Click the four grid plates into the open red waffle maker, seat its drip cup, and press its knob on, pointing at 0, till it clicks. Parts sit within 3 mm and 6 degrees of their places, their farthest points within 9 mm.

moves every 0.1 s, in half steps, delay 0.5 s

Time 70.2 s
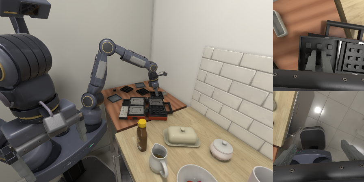C528 R455569294500600500443500418110e379526303 L539619451525597501500501400011e456528436

L498516501
L496532501498498501500
L496532501
L498522501
L498516499
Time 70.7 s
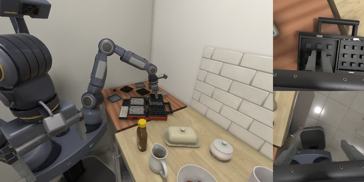C528 R455569294500600500443500418110e379526303 L539621447525597499496501400011e456528436

L498512499
L498514501
L496522501
L496530501
L496536501
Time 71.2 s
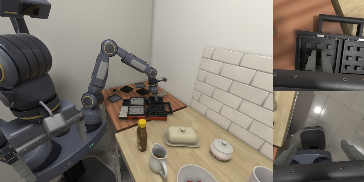C528 R455569294500600500443500418110e379526303 L539628447524597499497500400011e459529435

L496538501
L496532501
L496514501
L496496501
L496492501
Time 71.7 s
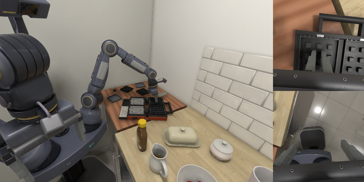C528 R455569294500600500443500418110e379526303 L539629447525597499497500400011e461529435

hold
hold
hold
L498496501500500500510
L498498501500500500505
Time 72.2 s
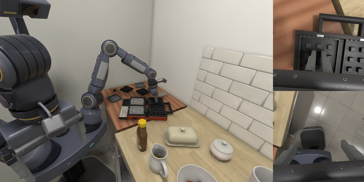C528 R455569294500600500443500418110e379526303 L539629447525597499497500400011e460529435

hold
hold
hold
hold
hold
hold
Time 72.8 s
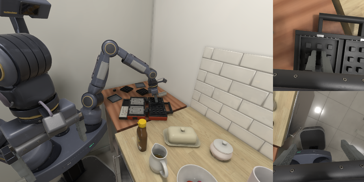C528 R455569294500600500443500418110e379526303 L539629447524597499497500400011e460529435

L496480499
L495462505500498500500
L484454533499486502500
L471460566496474509500
L462482587495470512500
L458506597497468511500
L455520600497468511500
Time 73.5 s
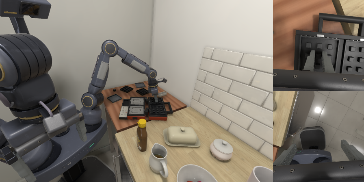C528 R455569294500600500443500418110e379526303 L539628447524597499497500400016e459529435

L457524599497468511500
L457526599497466511500
L458526597497468511500
L457524599497468511500
L458524597497470511500
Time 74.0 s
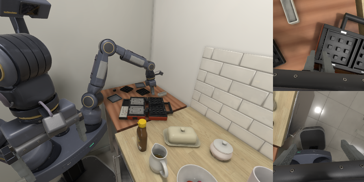C528 R455569294500600500443500418110e379526303 L532621464517598501518498402016e457528437

L464520580498474509500e547536520
L471516562498478509500
L482506534
L491500513
hold
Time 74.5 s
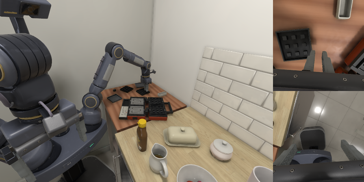C528 R455569294500600500443500418110e379526303 L521628490506600501547498412016e467534441

hold
hold
hold
L498518499502498499500
L499538498
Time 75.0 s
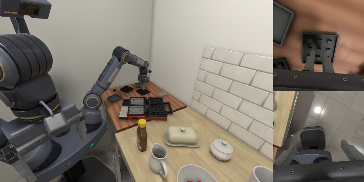C528 R455569294500600500443500418110e379526303 L515632504500600499560499420016e475541445

L499540496
L498526499500500500484
L496512501
L496504499
L498500499
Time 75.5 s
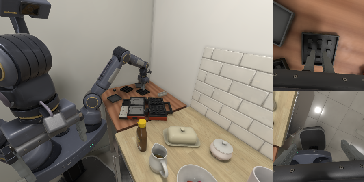C528 R455569294500600500443500418110e379526303 L515635504500600500560500420016e476541445

hold
hold
hold
hold
L496484495
